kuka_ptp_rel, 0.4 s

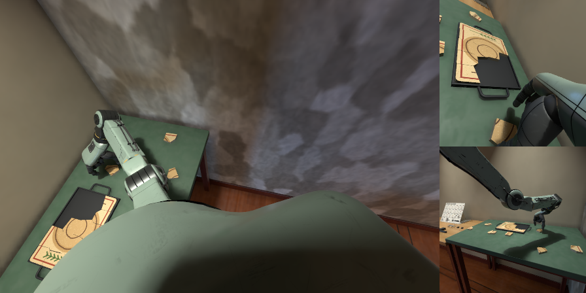R joints 0 40 52 37 -90 -87, 698 119 57, 0 0 -100, 5 100 0, 52, tips 19 7 149, 19 105 150, 8 53 89, -14 48 79. Torso joints 744. Base. Camera 84 -43 849, 41 -33 -85, -62 -78 0

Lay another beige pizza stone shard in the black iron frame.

PTP_REL {A1 0.65, A2 2.47, A3 -5.69, A4 0.34, A5 0.37, A6 -5.11}
GRIP(52.9)
